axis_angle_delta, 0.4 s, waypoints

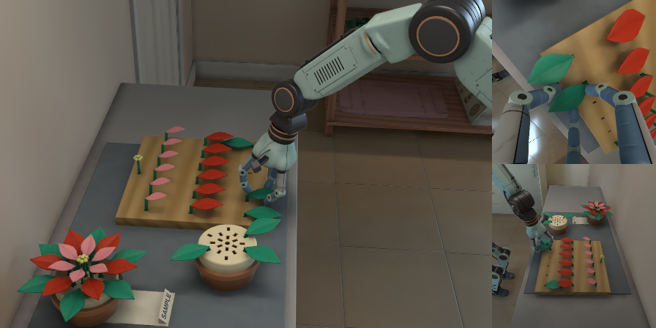R 546 -249 65, 24 0 -97, 53 -84 12, 43, tips 0 -30 147, 25 14 147, -25 14 147. Base. Camera 514 913 976, 5 -81 -59, -100 -7 2

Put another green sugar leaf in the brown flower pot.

position: 0.1 0.4 2.8; rotation: -0.04 -0.06 -1.00 1.0; gripper: 4.0; thumb: 0.0 0.1 -0.1; index: 0.0 -0.1 0.0; middle: 0.2 -0.2 -0.1
base: 0.0 0.0 0.0
